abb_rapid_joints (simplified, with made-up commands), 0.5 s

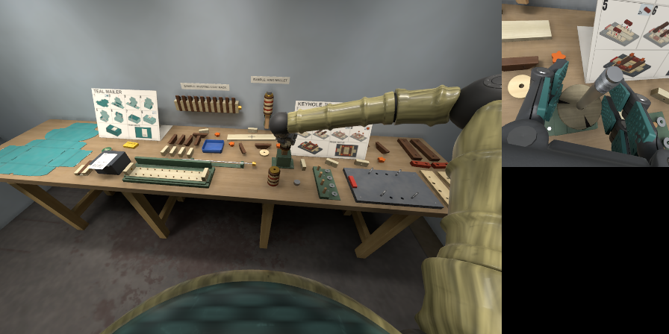R joints 112 36 59 109 -125 -75 -73, 850 -180 163, 64 -31 -71, -43 -90 0, 53. Torso joints 645. Base. Camera 133 -1 657, 72 0 -70, 0 -100 0
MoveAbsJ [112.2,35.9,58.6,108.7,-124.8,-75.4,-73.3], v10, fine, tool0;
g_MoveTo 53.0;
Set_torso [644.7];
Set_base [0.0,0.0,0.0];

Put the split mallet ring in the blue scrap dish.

MoveAbsJ [118.0,36.8,62.0,108.1,-117.7,-78.0,-79.5], v200, fine, tool0;
g_MoveTo 43.6;
